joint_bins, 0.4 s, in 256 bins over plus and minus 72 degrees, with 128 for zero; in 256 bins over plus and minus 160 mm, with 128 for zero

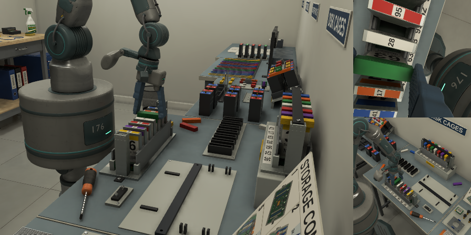R joints -5 18 138 -12 35 -90, 345 -2 981, -16 -13 -98, -95 -24 19, 74. Torso joints 251. Base. Camera 1017 -831 1343, -50 79 -34, 84 54 2

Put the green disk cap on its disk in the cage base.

128 128 128 128 129 128 253 128 128 128 128
